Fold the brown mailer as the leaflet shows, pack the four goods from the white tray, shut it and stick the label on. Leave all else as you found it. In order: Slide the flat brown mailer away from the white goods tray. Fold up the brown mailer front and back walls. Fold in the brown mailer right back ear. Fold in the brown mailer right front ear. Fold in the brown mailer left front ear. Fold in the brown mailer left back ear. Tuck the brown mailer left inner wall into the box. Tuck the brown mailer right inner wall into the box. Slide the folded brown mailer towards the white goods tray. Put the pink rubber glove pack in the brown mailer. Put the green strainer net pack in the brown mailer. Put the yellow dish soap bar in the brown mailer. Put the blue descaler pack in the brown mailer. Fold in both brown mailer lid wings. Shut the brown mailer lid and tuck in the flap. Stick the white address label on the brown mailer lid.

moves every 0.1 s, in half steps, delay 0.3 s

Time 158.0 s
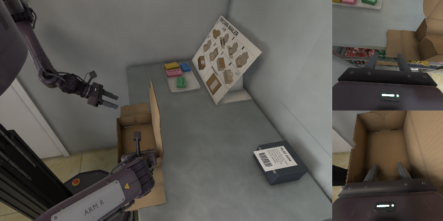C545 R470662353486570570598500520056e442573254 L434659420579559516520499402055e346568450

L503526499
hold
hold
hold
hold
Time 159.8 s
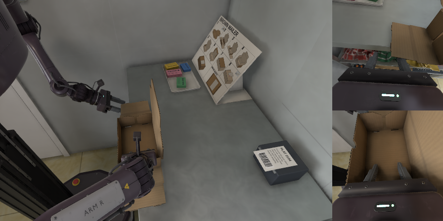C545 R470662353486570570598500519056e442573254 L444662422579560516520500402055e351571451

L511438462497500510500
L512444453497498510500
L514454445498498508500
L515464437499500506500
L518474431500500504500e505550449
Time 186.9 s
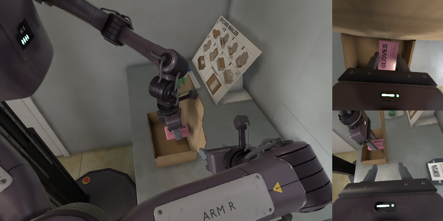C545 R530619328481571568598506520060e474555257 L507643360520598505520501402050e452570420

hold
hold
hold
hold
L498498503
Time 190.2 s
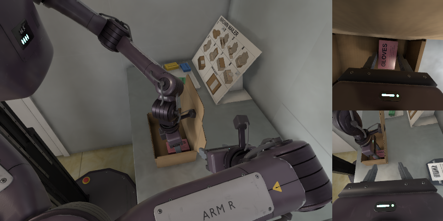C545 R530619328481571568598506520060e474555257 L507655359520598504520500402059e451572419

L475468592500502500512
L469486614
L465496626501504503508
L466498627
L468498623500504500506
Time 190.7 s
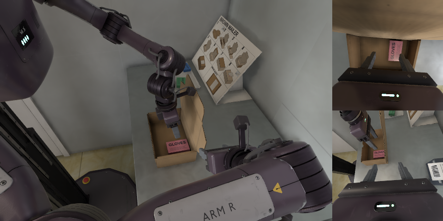C545 R530619328481571568598506520060e474555257 L503642377521598504518500402071e445571436

L471498623500504500500
L481500621499504502504e444460571
L496502619499506502500
L515504616502508501500
L527506611502508501500
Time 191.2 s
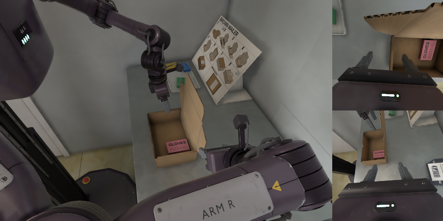C545 R530619328481571568598506520060e474555257 L495642408520598503515500401089e427564460

L538506609499510502500
L543508607499510502500
L545506608500510500500
L544508606502510501500
L539506595502510501500
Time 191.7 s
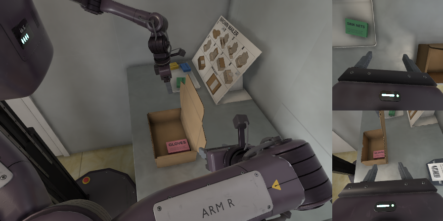C545 R530619328481571568598506520060e474555257 L502644439518598501507500400089e423557467

L529504573500508500500
L517500543500504500500
L504498516
hold
hold
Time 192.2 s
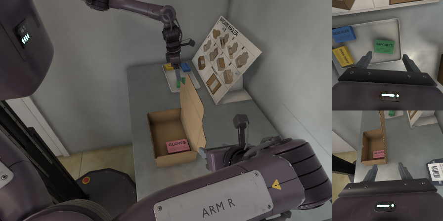C545 R530619329481571568598506520060e474555257 L513646464517598499498499400089e430554465

hold
hold
L499500497
hold
hold
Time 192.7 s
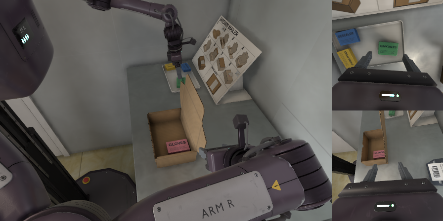C545 R530619328481571568598506520060e474555257 L513646465517598499498500400089e430554465

hold
L497512501
L497528501
L498544499
L498554499500502500500
L498550499
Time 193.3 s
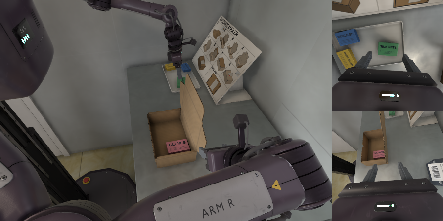C545 R530619328481571568598506520060e474555257 L513649465517598499498500400089e431555464

L498536499
L497524498
L497516498
hold
hold
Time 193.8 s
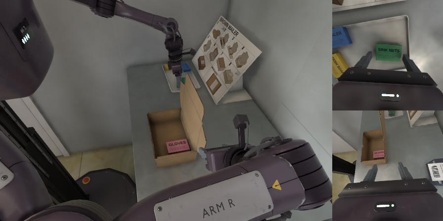C545 R530619328481571568598506520060e474555257 L514661465517599499497500400089e434560459

L497498501
L497498501501500498477
hold
hold
hold
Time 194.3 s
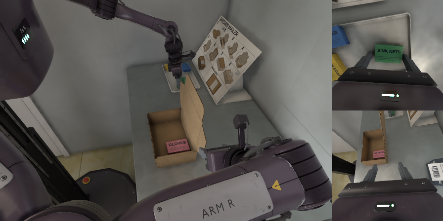C545 R530619328481571568598506520060e474555257 L514662465518598500497500400089e434560458

hold
L497498498
hold
hold
L497498498500500500491
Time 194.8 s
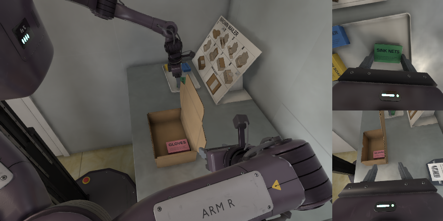C545 R530619328481571568598506520060e474555257 L514662465518598500497500400073e434560458

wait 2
L497478501
L497458498e500480516
L495438492500498500500
L487430478
L475442445500494500500
L460462411499492502500
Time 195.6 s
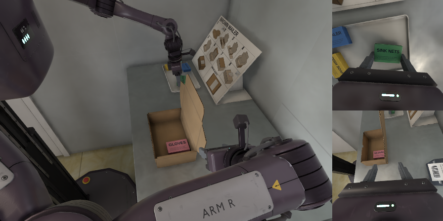C545 R530619329481571568598506520060e474555257 L513657464518598500497500400072e431557463

L450476389499490502500
L446482379500488500500
L446486377500488500500
L448488376500488500500
L461490379499490502500e527526470
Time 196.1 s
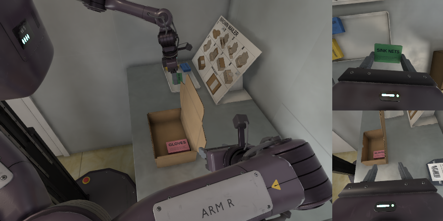C545 R530619328481571568598506520060e474555257 L504645444517598501505500400072e423557467

L476494381499490502500e543528458
L495496383500492500500e554532444
L507498383500494500500e570520437
L515500385500494500500e584498434
L518500392500496500500e578496428
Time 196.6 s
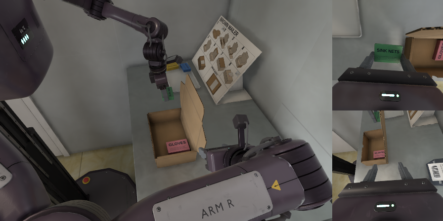C545 R530619328481571568598506520060e474555257 L494642410517598503515500401072e430565457

L516500411500496500500e554504432
L507500437e534506448
L502498469
L500498493498500499500
hold
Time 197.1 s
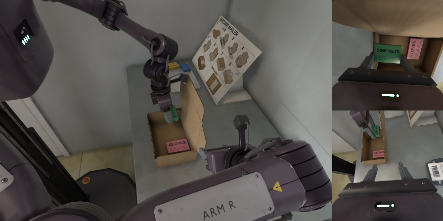C545 R530619328481571568598506520060e474555257 L499643382517599504520501402072e447566440

hold
hold
hold
L497514501
L497530501
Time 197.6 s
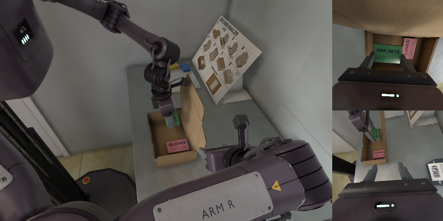C545 R530619328481571568598506520060e474555257 L500643380517598503520500402072e448566439

L496550502
L498564503
L499566502
L499556502
L497536501
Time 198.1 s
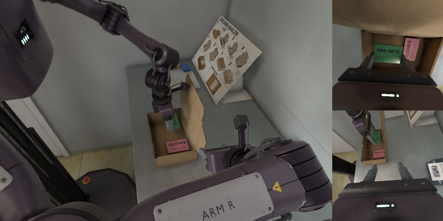C545 R530619328481571568598506520060e474555257 L500653380517599504520500402072e446569438

L497518501
L497506501
hold
hold
hold
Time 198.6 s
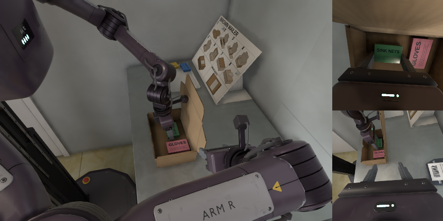C545 R530619328481571568598506520060e474555257 L500663380517598504520500402072e444571436

hold
L496498502500500500514
L496498502500500500509
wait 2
L499496502
L499478502
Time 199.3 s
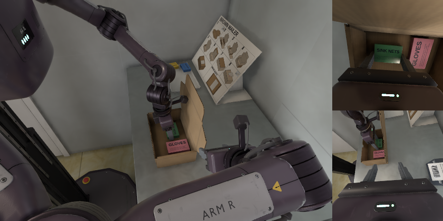C545 R530619328481571568598506520060e474555257 L499663380517598504520500402086e444571437

L499454502e510486506
L499428502e514480511
L497414510500498500505e512478514
L490430540
L483454571500498500513
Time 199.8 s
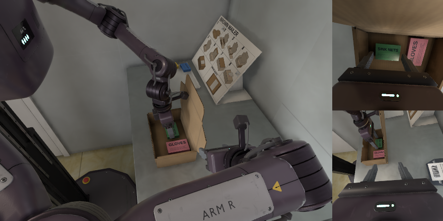C545 R530619328481571568598506520060e474555257 L500653380518598503520500402081e446569439

L476478602500496500500
L475490620501496498507
L479498625501496498500
L486498625501496498500
L494500620501496498500e446460556
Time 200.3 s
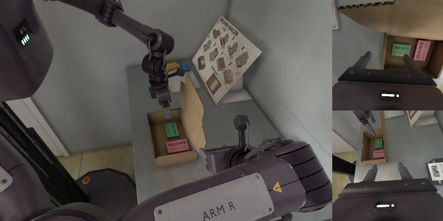C545 R530619328481571568598506520060e474555257 L495642404518598504523500403100e436563455

L502500618499496497500
L509500617499496497500
L512502617502496497505
L515502616502494497500
L515502616502494497500
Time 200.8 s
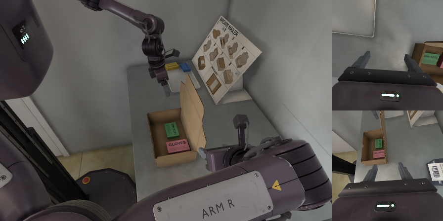C545 R530619328481571568598506520060e474555257 L495642434520598505526500403100e420553470

L516502614501496498500
L516500614499496497505
L516500614500494496497
L515502616502494497500e514492499
L515500616502496497500e528494496
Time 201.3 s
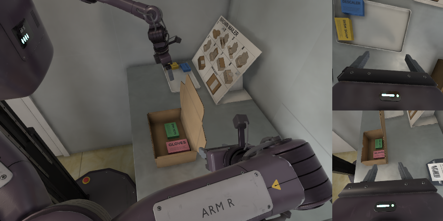C545 R530619328481571568598506520060e474555257 L500643466522597507530500405105e415548473

L513500610502496497500
L510500588501496498500
L508500561501496498500
L503498530
L498498508
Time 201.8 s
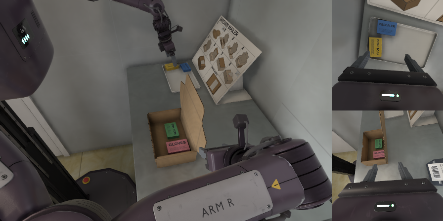C545 R530619329481571568598506520060e474555257 L504644496524597508534499406102e420547472

L497496498
hold
L498500496500500500504
L499512497
L498526499500500500503
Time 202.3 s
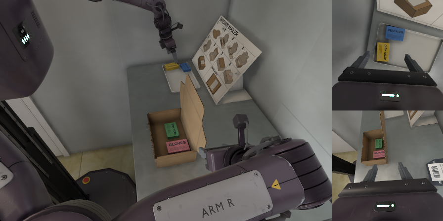C545 R530619329481571568598506520060e474555257 L504644500524597509535500406102e422547472

L497544498
L497554498
L498548499503502499500
L498534499
L497524498500500500500
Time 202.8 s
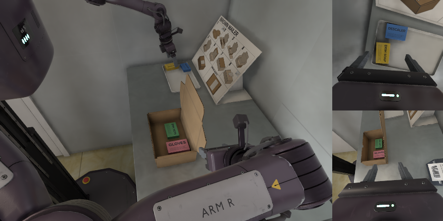C545 R530619329481571568598506520060e474555257 L504655500524597508535499406105e426552468

L497516498
L497506498
hold
hold
L497496498500500500466
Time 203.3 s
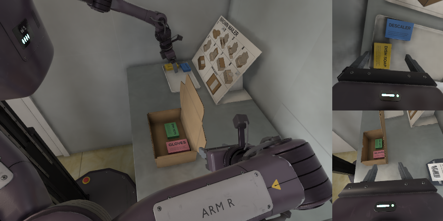C545 R530619329481571568598506520060e474555257 L505661501524597509534500406105e430555464

hold
hold
hold
hold
hold
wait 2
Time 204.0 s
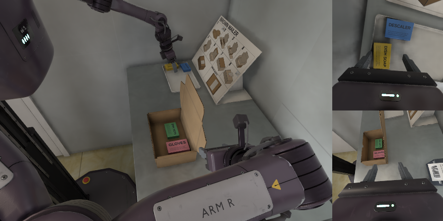C545 R530619329481571568598506520060e474555257 L505660501524597509534500406071e430555464

L497498498
L497504498
L498508496
L496506495
hold
hold
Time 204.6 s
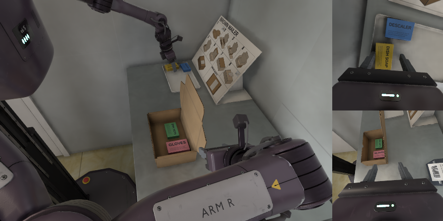C545 R530619329481571568598506520060e474555257 L505662501524597509534500406071e431556463

L498496499501500498470
hold
hold
L498496496
hold
